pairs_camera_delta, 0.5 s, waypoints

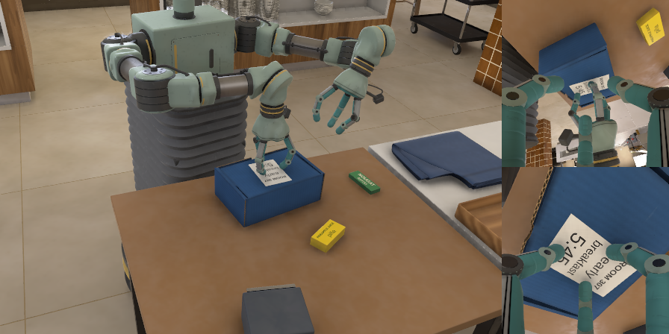R 48 -8 1283, -3 85 53, 52 47 -72, 55, tips 0 -35 146, 31 18 146, -30 17 146. L 211 -119 1282, -46 85 25, 58 50 -64, 58, tips 0 37 147, 32 -18 147, -33 -19 146. Base. Camera 815, 4 -83 -56

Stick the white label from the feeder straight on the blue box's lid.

R: position x=+0 y=+12 z=+7 rotation rx=-0.2 ry=+0.0 rz=-0.1 grip=-15 thumb thumb_x=+0 thumb_y=+8 thumb_z=-1 index index_x=-10 index_y=-6 index_z=-2 middle middle_x=+8 middle_y=-5 middle_z=-2 | L: position x=+9 y=-29 z=+12 rotation rx=+0.2 ry=+0.1 rz=+0.1 grip=+1 thumb thumb_x=+0 thumb_y=+0 thumb_z=+0 index index_x=+1 index_y=+0 index_z=+0 middle middle_x=-1 middle_y=+0 middle_z=+0 | base forward=+0 left=+0 turn_left=+0.0
